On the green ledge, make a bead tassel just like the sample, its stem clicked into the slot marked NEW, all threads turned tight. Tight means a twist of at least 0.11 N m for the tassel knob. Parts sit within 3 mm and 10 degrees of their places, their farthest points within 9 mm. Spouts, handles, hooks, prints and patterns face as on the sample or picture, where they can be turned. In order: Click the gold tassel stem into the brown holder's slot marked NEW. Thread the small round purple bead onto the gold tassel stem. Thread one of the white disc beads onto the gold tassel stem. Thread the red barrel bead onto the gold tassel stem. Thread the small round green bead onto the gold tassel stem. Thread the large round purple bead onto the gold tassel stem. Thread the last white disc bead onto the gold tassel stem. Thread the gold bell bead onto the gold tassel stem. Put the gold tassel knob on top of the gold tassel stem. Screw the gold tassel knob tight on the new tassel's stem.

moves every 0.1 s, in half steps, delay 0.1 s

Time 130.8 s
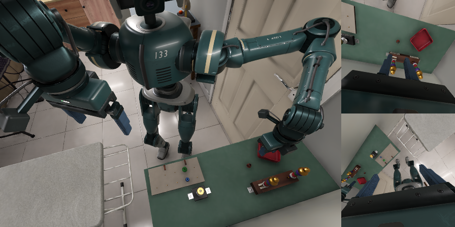C556 R457576292500600500404501529110e406536346 L576646299502600500597498525033e608577365

hold
hold
hold
hold
hold
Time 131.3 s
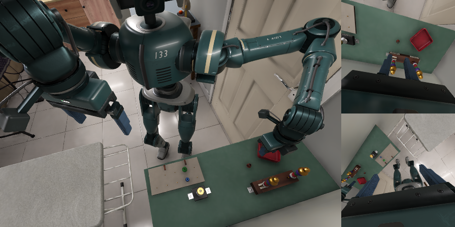C556 R457576292500600500404501529110e406536346 L576646299502600500597498525033e608577365

hold
hold
hold
hold
hold
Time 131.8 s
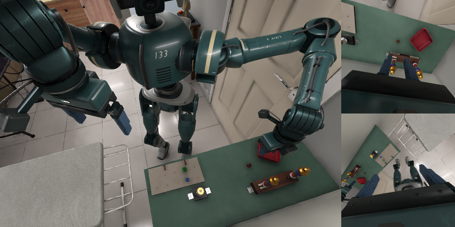C556 R457576292500600500404501529110e406536346 L576646299502600500597498525033e608577365

done
